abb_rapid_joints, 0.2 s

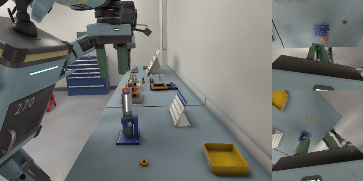R joints 155 30 -98 106 -58 93 111, 425 -110 306, 0 -1 -100, -60 -80 0, 54. L joints 145 36 -90 110 116 -97 65, 424 137 282, -1 -1 -100, -18 -98 1, 16. Torso joints 379. Base. Camera 543 -631 386, -11 96 -25, 99 10 -4
T_ROB_R: MoveAbsJ [155.4,30.3,-97.9,105.8,-57.5,92.8,110.9], vmax, fine, tool0;
T_ROB_R: g_MoveTo 53.9;
T_ROB_L: MoveAbsJ [145.4,36.4,-89.6,110.2,116.4,-97.3,65.2], vmax, fine, tool0;
T_ROB_L: g_MoveTo 16.5;
Set_torso [379.2];
Set_base [0.0,0.0,0.0];

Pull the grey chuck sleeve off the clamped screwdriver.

T_ROB_R: MoveAbsJ [155.2,22.8,-98.0,101.8,-56.6,90.5,119.6], vmax, fine, tool0;
T_ROB_L: MoveAbsJ [144.7,43.7,-89.0,112.7,115.4,-99.8,61.0], vmax, fine, tool0;
T_ROB_L: g_MoveTo 0.0;
Set_base [0.0,-0.1,0.0];
